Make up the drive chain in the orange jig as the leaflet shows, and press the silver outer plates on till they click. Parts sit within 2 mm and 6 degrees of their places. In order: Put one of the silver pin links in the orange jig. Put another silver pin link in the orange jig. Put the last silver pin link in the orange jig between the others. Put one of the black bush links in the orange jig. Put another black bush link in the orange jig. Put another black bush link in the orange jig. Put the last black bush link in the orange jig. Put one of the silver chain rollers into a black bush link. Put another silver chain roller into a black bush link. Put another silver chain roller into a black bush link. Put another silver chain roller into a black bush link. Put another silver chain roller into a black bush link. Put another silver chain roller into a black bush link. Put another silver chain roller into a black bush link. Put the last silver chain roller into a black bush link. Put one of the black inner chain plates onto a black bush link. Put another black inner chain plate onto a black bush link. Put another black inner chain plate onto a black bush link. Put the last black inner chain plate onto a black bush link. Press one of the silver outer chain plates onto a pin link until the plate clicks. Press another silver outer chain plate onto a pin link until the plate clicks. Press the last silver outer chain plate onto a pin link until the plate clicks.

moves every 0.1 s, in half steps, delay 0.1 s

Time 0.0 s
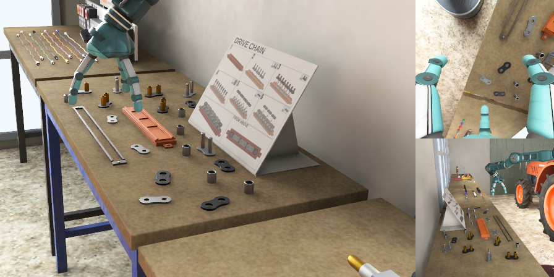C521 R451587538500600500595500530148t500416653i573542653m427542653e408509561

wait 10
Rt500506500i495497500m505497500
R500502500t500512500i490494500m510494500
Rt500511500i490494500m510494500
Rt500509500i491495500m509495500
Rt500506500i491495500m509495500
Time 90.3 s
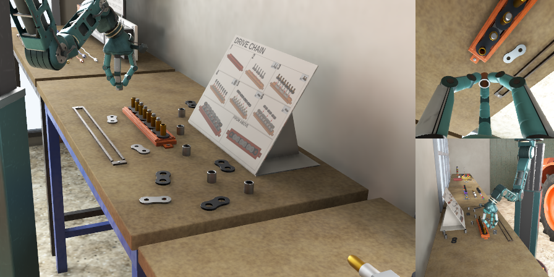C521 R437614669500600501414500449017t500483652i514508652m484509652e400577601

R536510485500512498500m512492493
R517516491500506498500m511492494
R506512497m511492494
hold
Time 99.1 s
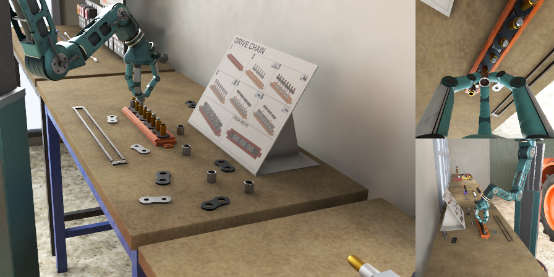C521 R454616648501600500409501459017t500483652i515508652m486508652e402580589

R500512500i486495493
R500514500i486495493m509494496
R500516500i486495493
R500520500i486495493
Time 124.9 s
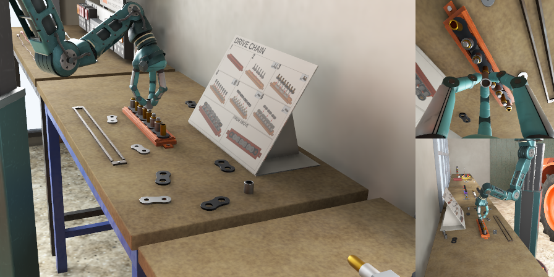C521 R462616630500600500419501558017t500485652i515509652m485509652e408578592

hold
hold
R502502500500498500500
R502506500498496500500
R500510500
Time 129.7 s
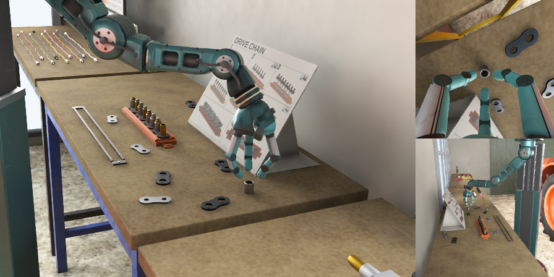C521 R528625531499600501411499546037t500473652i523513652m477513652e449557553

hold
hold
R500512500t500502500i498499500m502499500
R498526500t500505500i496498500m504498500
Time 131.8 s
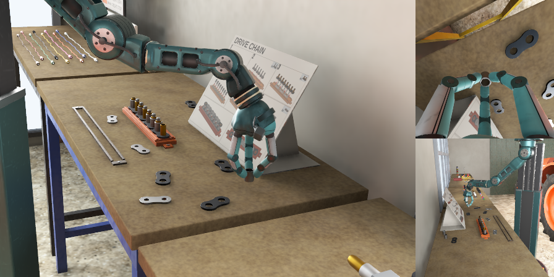C521 R528624531500600500411500546017t500484652i516509652m486508652e449557553

hold
R490494516
R478486531500502500500
R464484548500504500500
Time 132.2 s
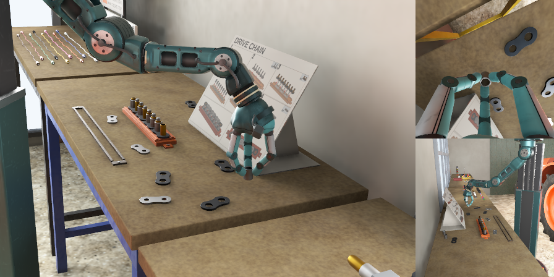C521 R527623533500600500411500546017t500484652i516509652m486508652e448558554

R456482561
R446484572498504500500t500510496i487492493m512493494
R441486581t500511495i486491492m513492493
R438486586500504500500t500513494i484490491m515492491
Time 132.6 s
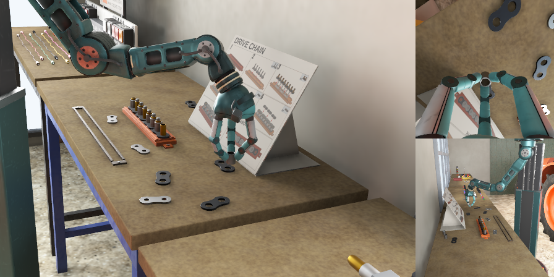C521 R516620547501600499413501549017t500484652i515509652m486508652e437568561

R438486586500506502500i484490491
R438486586i484490491
R438488588500504502500i484490491m514492492
R438490588500504500500
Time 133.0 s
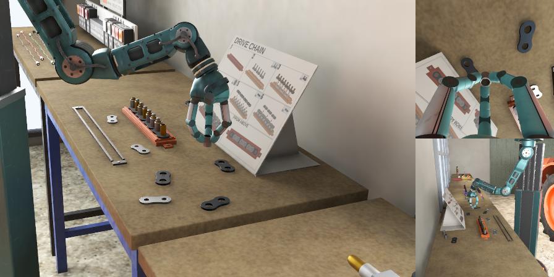C521 R503617566501600499414501552017t500484652i515509652m486508652e425576569

R440490587500504500500
R438490586500506502500
R438492586
R440494586500504502500
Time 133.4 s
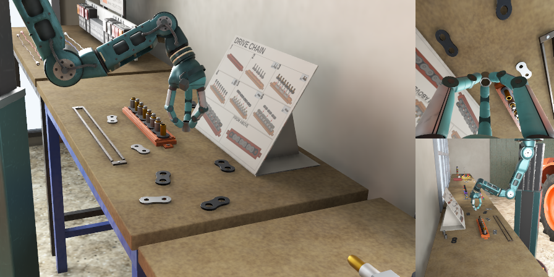C521 R489614585501600499417502555017t500484652i515509652m486508652e416579575

R443494583500504502500
R449498570500504502500
R460502556
R475510536500502500500t500510495i487491493m512493494
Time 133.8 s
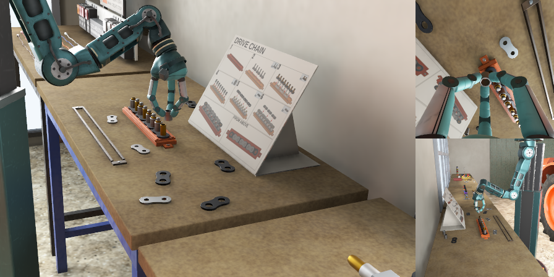C521 R477614601501600498418501557017t500484652i515509652m486508652e410580580

R486516518t500508496i489492494m509495495
R495512507i489492494
R500504500502500502500t500509496i489492494
Ri490492494m510494495
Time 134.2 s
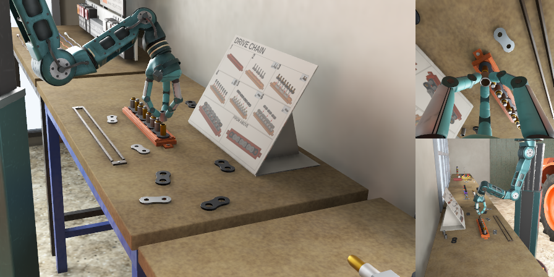C521 R474616605501600498419501558017t500484652i515509652m486508652e408581581

R500500500i490492494
R500500500500502500500i490492494
R500502500500512500500i490492494
R502506500498522498500i490492494
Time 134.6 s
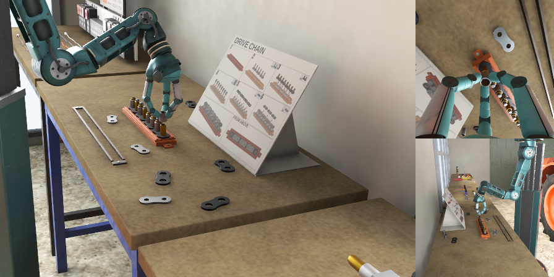C521 R474616605500600499420501560017t500484652i515509652m486508652e408581581

R502510500498516498500i490492494
R500512500500506500500i490492494
R500514500i490492494
R500516500i490492494
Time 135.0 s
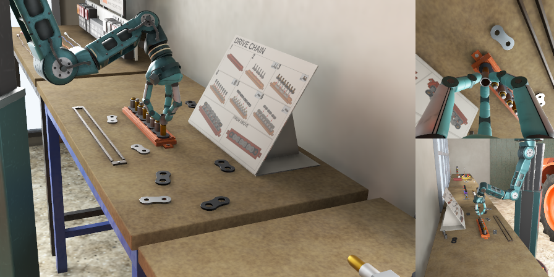C521 R474619605500600498426501567017t500484652i515509652m486508652e409580582

R498520500i490492494
R500526500i490492494
R500526500i490492494
R500524500i490492494
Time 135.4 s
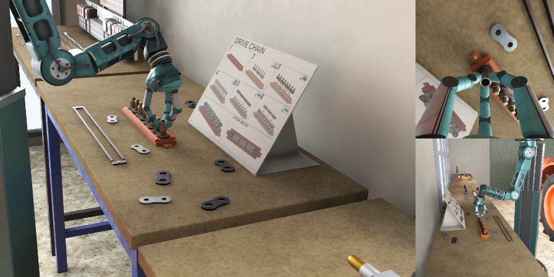C521 R474624605500600498426501567017t500484652i515509652m486508652e408581581

R500518500i490492494
R500510500i490492494
R500504500i490492494
Ri489491494
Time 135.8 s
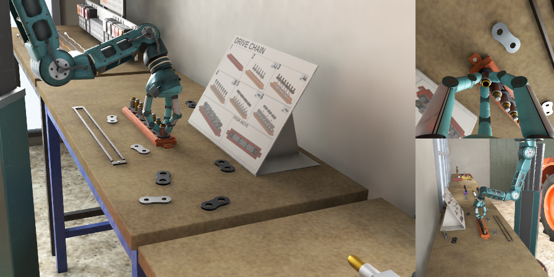C521 R474627605501600498426502567017t500484652i515509652m486508652e407581581

Rt500511495i487490493m512493493
Rt500512494i486489492m514492492
Rt500510496i489492494m511493494
Rt500503499i496497499m504498499
R500500500t500499500i501500500m499500500
Rt500499500i501501500m499501500
R500496500t500498500i501501500m498501500
R500484500t500498500i502501500m498501500
R498468502t500493500i505503500m495503500
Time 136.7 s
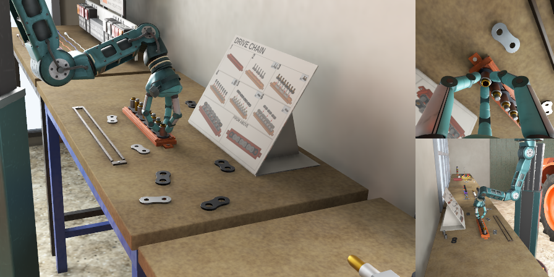C521 R474626605500600498426501567022t500482653i517510652m484509652e407581581

R495452509500496500500t500492500i506504500m494503500
R491444520500490500500i504502500
R481450535500480500500i502501500
R473462548502472502500m498501500
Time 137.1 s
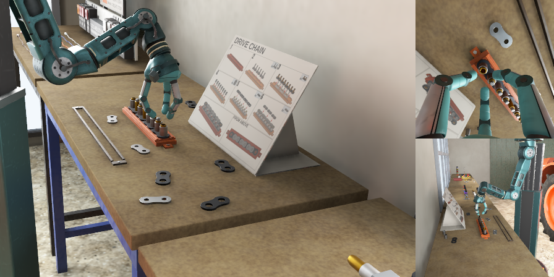C521 R473615608501600499422502563035t500474653i523513652m478513652e409580582

R473474548502472502500
R478484542502476500500
R484494531500482500500
R489500520500488502500
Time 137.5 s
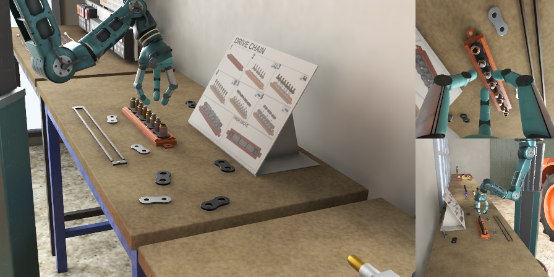C521 R467610618501600500411501546037t500473653i523513652m477513652e407580585

R495502509
hold
hold
hold
B503500495
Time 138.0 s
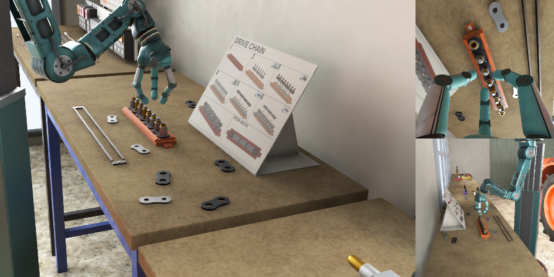C521 R466611619500600500410500543037t500473653i523513652m477513652e407580586

B511500483
B522499466
B532499450
B538498441
